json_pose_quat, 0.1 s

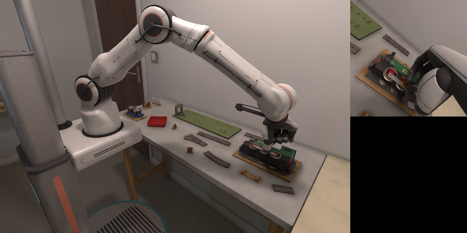R 477 -553 935, 2 0 -100, 100 5 2, 0, tips 18 54 154, 28 78 156, 9 63 99, -14 59 89, -31 57 80. Camera -232 -722 1376, 65 63 -42, 69 -72 -2
{"arm": {"position": [0.477, -0.553, 0.935], "rotation": [0.009, 0.688, 0.726, 0.005], "gripper": 0.000, "thumb": [0.018, 0.054, 0.154], "index": [0.028, 0.078, 0.156], "middle": [0.009, 0.063, 0.099], "ring": [-0.014, 0.059, 0.089], "little": [-0.031, 0.057, 0.080]}}

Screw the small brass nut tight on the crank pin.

{"arm": {"position": [0.475, -0.550, 0.934], "rotation": [0.007, 0.688, 0.726, 0.006], "thumb": [0.027, 0.056, 0.152], "index": [0.027, 0.075, 0.154], "ring": [-0.014, 0.059, 0.088], "little": [-0.030, 0.057, 0.079]}}
